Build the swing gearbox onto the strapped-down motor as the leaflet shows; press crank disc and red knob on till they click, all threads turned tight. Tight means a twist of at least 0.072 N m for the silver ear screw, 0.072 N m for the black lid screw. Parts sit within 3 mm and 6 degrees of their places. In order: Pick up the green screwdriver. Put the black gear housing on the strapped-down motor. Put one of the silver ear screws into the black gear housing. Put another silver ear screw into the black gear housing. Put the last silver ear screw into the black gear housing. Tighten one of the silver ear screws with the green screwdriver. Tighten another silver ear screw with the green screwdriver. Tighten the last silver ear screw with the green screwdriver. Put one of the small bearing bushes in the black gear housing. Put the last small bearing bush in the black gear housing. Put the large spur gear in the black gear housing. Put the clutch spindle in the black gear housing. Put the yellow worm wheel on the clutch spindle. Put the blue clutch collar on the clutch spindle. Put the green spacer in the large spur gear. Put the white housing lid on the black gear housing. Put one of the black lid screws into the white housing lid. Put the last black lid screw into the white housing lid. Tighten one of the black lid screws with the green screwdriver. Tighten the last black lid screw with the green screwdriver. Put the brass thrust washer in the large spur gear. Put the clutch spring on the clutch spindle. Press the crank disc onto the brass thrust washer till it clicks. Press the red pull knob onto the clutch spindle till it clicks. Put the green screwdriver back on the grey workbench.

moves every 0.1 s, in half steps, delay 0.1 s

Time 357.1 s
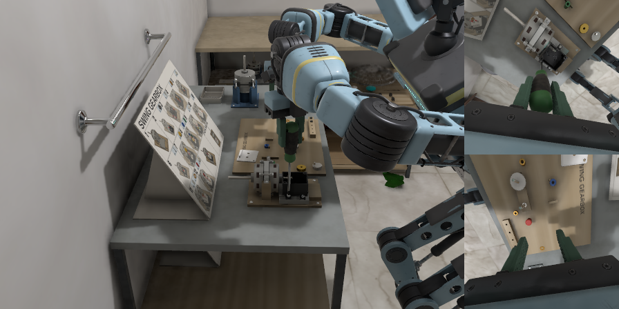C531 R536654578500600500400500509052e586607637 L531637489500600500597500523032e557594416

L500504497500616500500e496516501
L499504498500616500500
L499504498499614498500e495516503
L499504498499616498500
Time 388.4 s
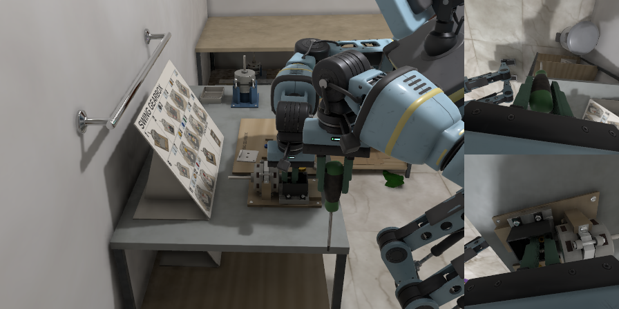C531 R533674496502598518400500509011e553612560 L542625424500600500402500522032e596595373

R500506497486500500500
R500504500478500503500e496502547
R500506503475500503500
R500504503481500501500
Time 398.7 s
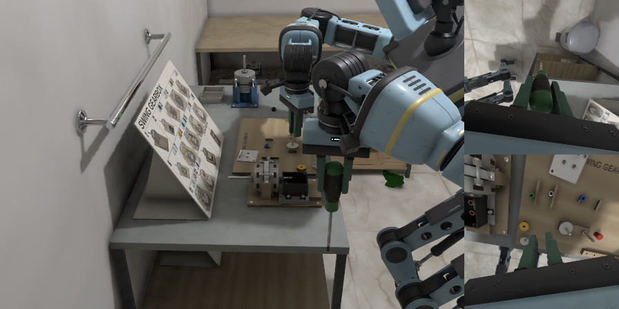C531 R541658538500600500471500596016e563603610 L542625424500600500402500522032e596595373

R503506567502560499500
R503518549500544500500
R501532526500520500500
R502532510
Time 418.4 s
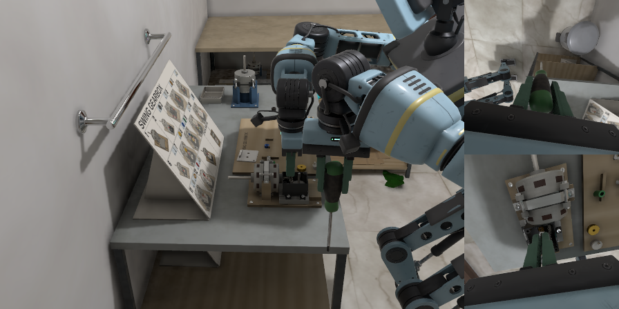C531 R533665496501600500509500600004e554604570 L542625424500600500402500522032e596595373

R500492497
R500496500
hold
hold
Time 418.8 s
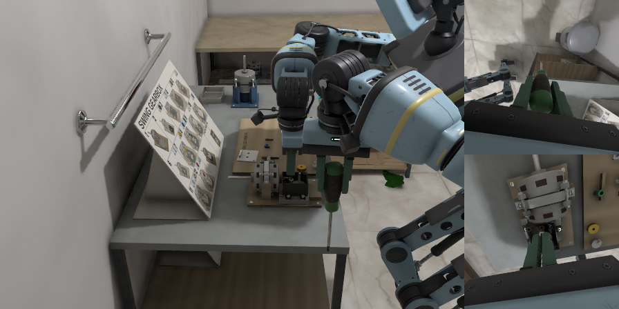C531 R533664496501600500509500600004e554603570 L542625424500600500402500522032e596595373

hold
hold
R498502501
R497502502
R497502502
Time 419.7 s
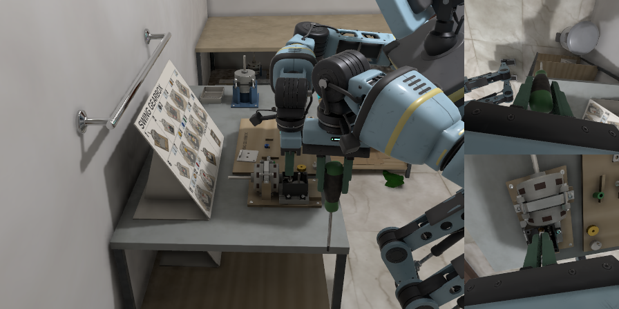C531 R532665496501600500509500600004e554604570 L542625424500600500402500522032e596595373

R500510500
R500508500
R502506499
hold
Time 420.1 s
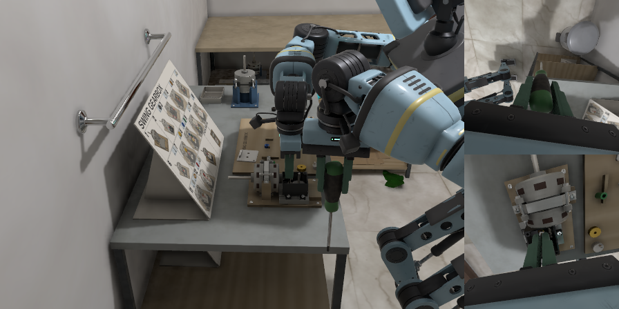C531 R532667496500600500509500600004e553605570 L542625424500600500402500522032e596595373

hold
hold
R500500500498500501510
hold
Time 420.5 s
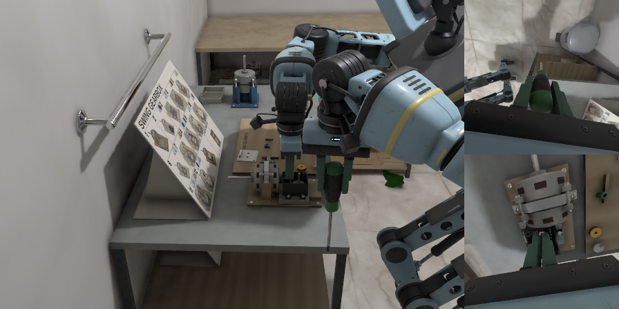C531 R532667496500600500509500600005e553605570 L542625424500600500402500522032e596595373

hold
hold
R500496500
R501474502
R503454508500500500518
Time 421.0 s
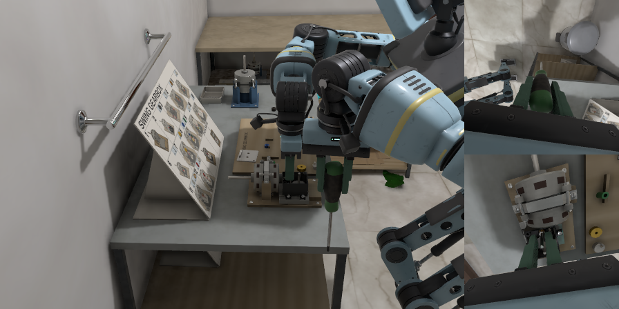C531 R532667496500600500509500600014e553605571 L542625424500600500402500522032e596595373

R516464537
R529490570
R538514588
R538528588
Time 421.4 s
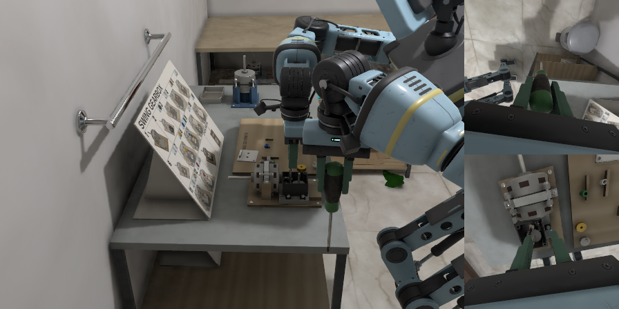C531 R535660501500600500509500600032e554601579 L542625423500600500402500522032e596595373

R537534584502500499500
R533532575
R521534551e514508548
R511534526e507508524
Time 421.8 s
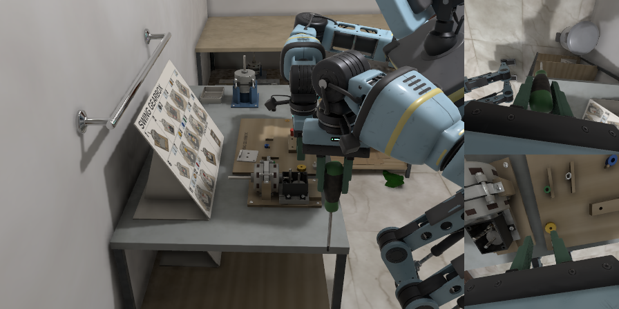C531 R543667522499600500509500600032e558604598 L542625424500600500402500522032e596595373

R504522509e501510504
hold
R500500500
hold
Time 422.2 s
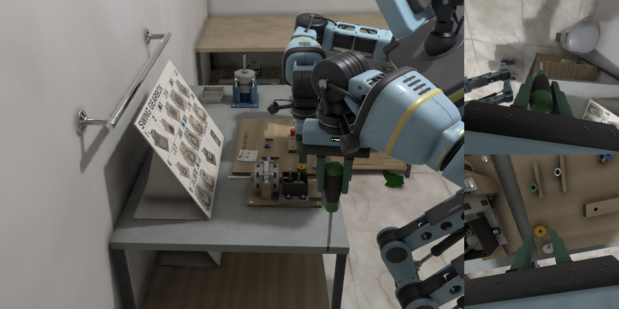C531 R545671525500600500509500600032e559605601 L542625424500600500402500522032e596595373

R500504500
R500516497
R502530496
R500534497
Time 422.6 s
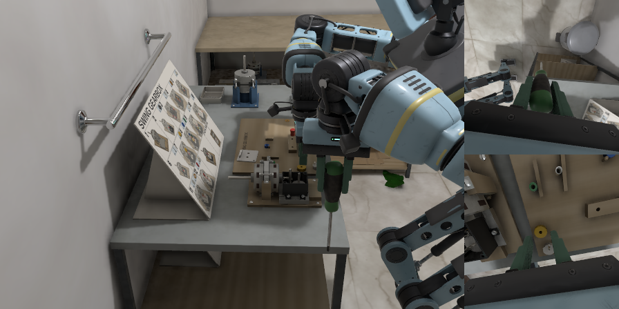C531 R545674525500600500509500600032e559606600 L542625424500600500402500522032e596595373

R502528499
R500516500
R500506500
hold
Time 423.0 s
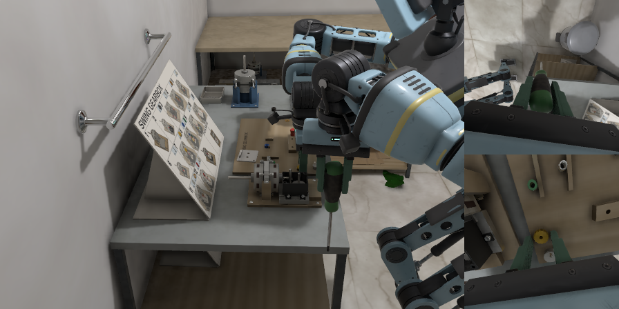C531 R545679525500600500509500600032e558610600 L542625424500600500402500522032e596595373

R500500500500500500495
hold
R502500499500500500495
hold
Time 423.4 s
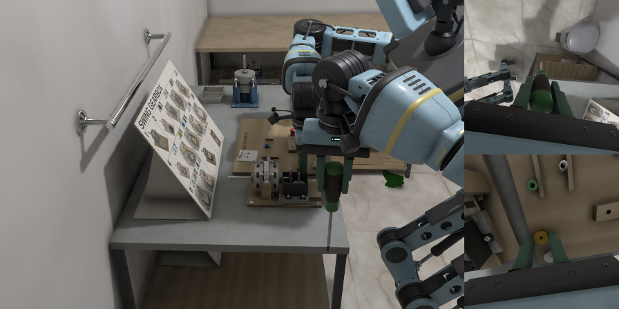C531 R545679525500600500509500600023e558610600 L542625424500600500402500522032e596595373

R500500500500500500495
hold
R500500500500500500495
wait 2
R500472500500500500504
R498444494
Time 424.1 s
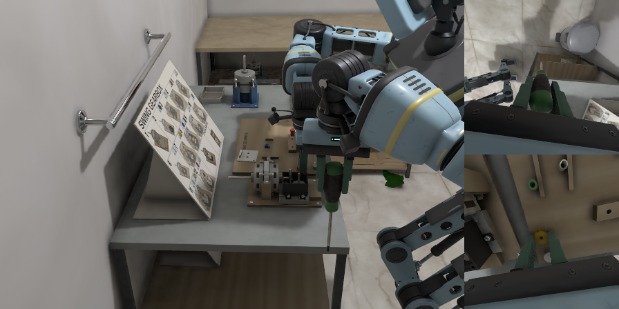C531 R545678525500600500509500600023e558610600 L542625424500600500402500522032e596595373

R488430469
R477432443
R468440423e485464420
R466452414
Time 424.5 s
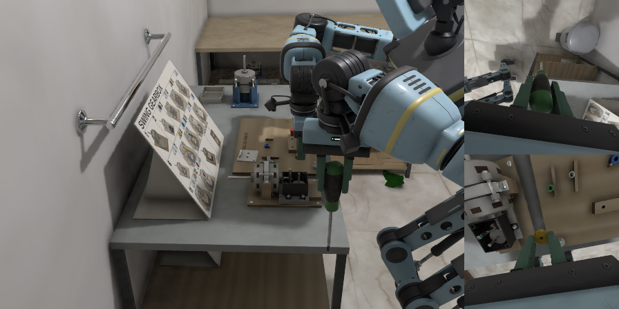C531 R542664516500600500509500600023e557603594 L542625424500600500402500522032e596595373

R464456410
R467464418
R476486441
R487508468
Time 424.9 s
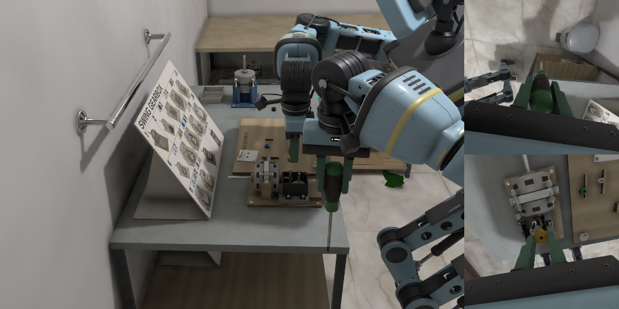C531 R535655498500600500509500600023e555599575 L542625424500600500402500522032e596595373

R494514487
hold
hold
hold
R501502502
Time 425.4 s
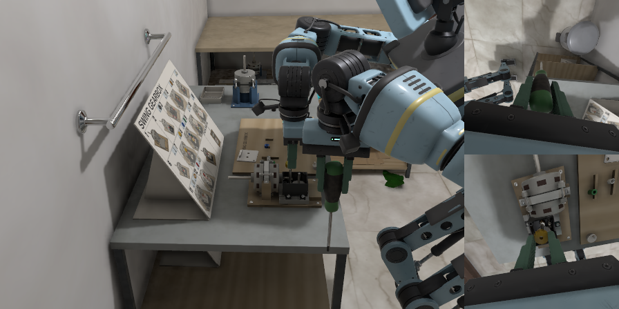C531 R534657495500600500509500600023e554600570 L542625424500600500402500522032e596595373

R500504503
R500506503
R500508503
R500508503
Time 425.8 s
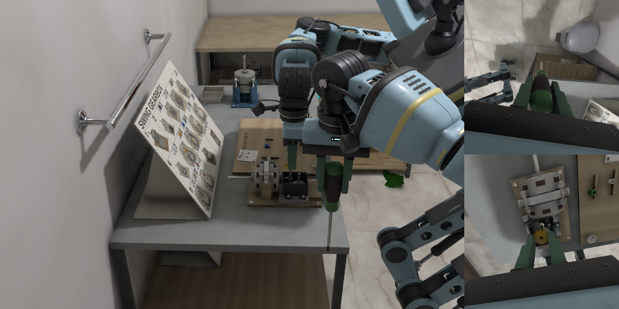C531 R534658496500600500509500600023e554600570 L542625424500600500402500522032e596595373

R498510501
R500510500
R502510499
R500500500
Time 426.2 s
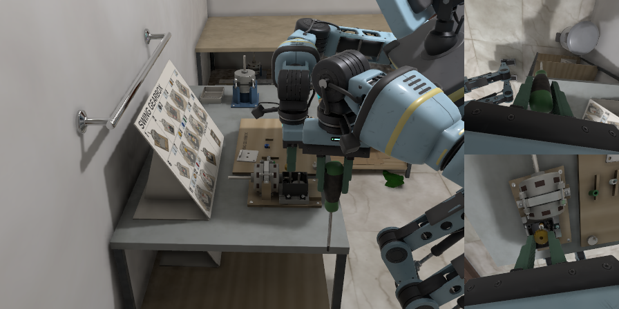C531 R533660496500600500509500600023e554601571 L542625424500600500402500522032e596595373

hold
hold
hold
hold
hold
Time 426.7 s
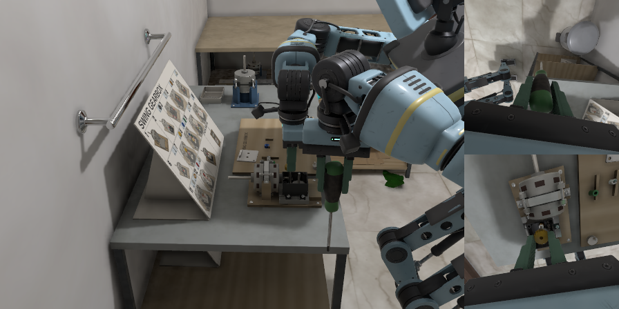C531 R533660496500600500509500600023e554601571 L542625424500600500402500522032e596595373

R502494499
R500490497
R500492497
hold
hold
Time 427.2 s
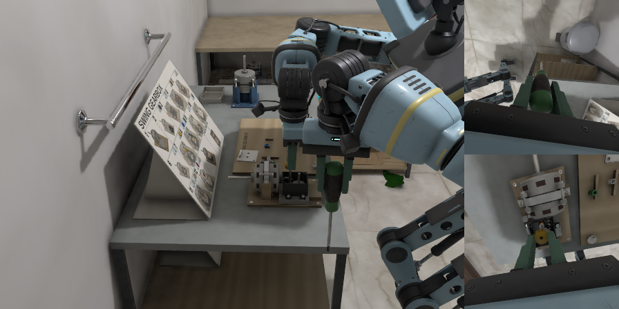C531 R533658496500600500509500600023e554600570 L542625424500600500402500522032e596595373

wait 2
R501502502
hold
R501502502
R501506502
R500510500
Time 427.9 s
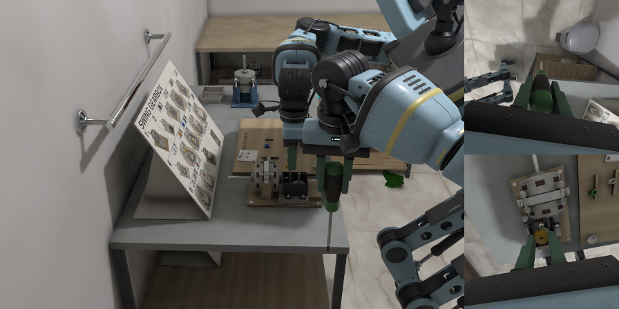C531 R534659496500600500509500600023e554600571 L542625424500600500402500522032e596595373

R500512500
R500510500
R500510500
R500510500
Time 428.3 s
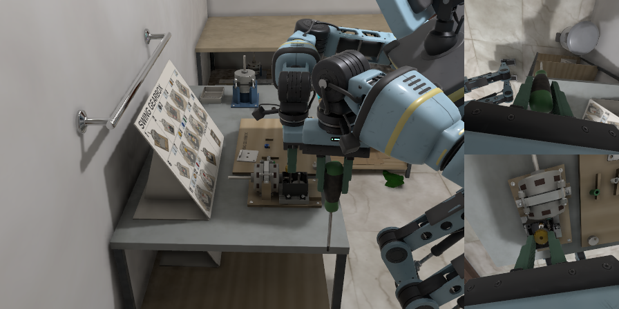C531 R534661496500600500509500600023e554602571 L542625424500600500402500522032e596595373

R500512500
R500512500
R500512500
R500510500
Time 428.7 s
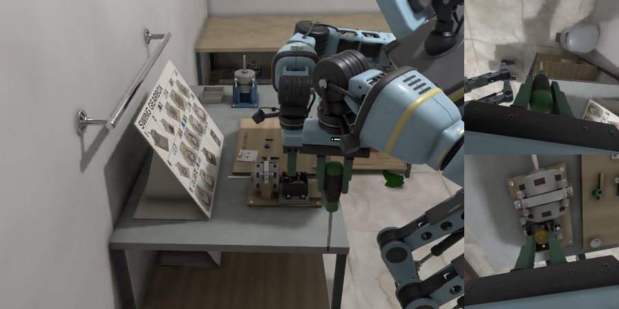C531 R534663496500600500509500600023e554603571 L542625424500600500402500522032e596595373

R500510500
R500512500
R500512500
R500510500
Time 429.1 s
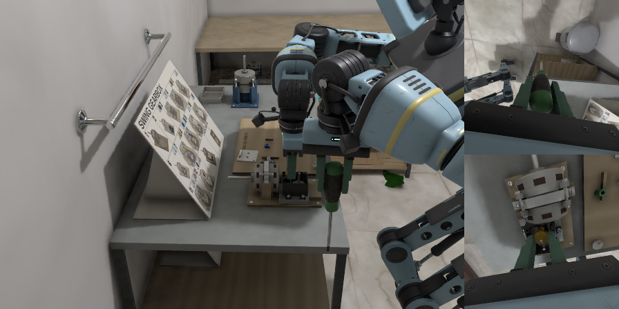C531 R534666496500600500509500600023e554604571 L542625424500600500402500522032e596595373

R500510500
R500510500
R500512500
R500510500
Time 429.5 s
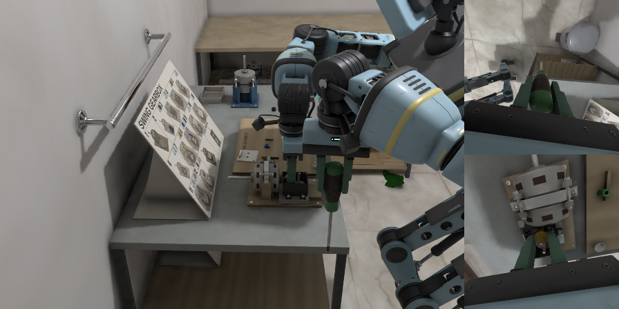C531 R534668496500600500509500600023e553605570 L542625424500600500402500522032e596595373

R500506500
hold
hold
R501500502500500500510
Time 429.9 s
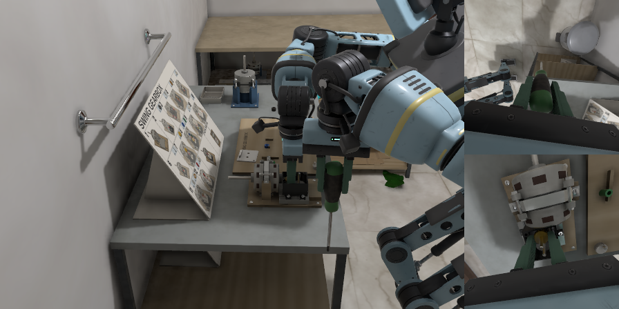C531 R534669496500600500509500600023e553606570 L542625424500600500402500522032e596595373

R501500502500500500506
R500500500
hold
R500496500
R500474500
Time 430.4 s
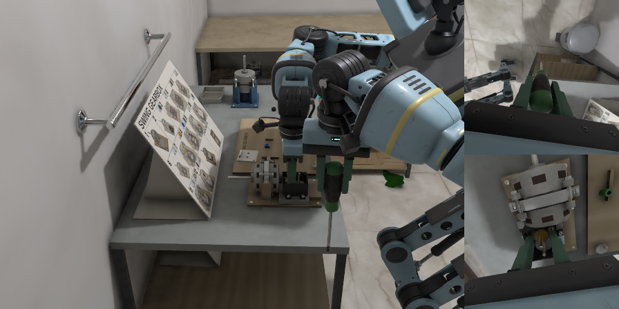C531 R534669496500600500509500600029e553606571 L542625424500600500402500522032e596595373

R499452506500500500494
R495446531
R491458560
R485482584
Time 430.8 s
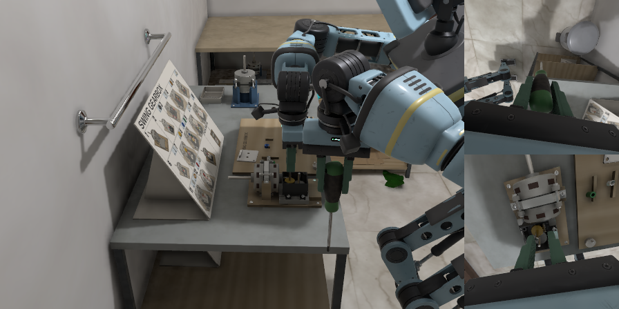C531 R533660500500600500509500600023e554602573 L542625424500600500402500522032e596595373

R485506594
R484518599
R484518599
R484518599e525504580
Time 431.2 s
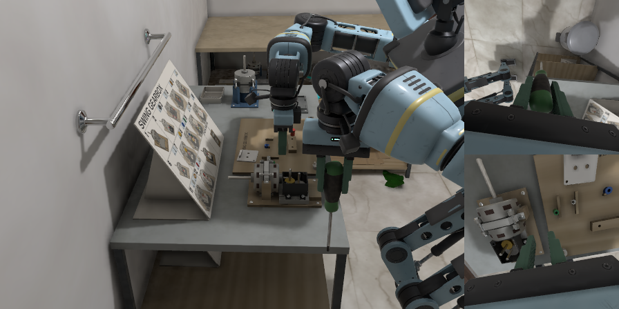C531 R530661521500600500509500600023e556602591 L542625424500600500402500522032e596595373

R484518599
R483516597
R483518597
R483518595
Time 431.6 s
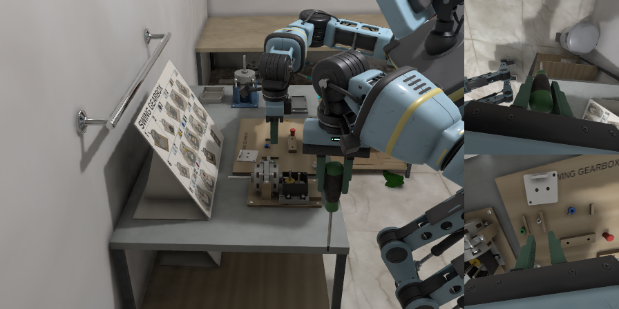C531 R526664539500600500509500600023e562604608 L542625424500600500402500522032e596595373

R487520582
R490526556
R495528528
R499520508
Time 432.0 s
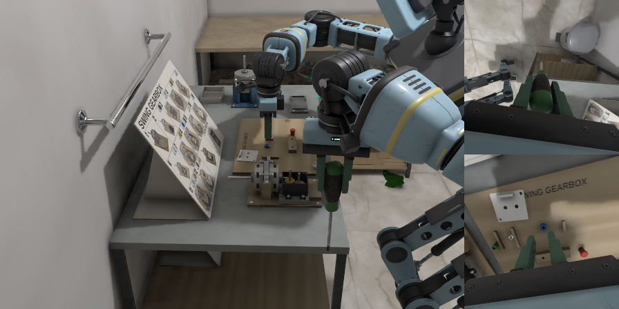C531 R524670557500600500509500600023e569608619 L542625424500600500402500522032e596595373

hold
R500500500
hold
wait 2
R500516500
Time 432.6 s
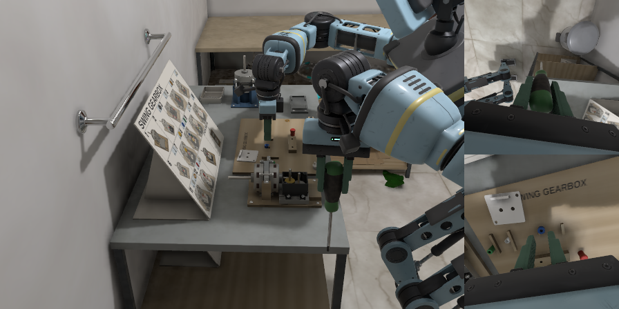C531 R523672558500600500509500600023e569609620 L542625424500600500402500522032e596595373

R500534500
R500538500e498510497
R500532500
R500516500
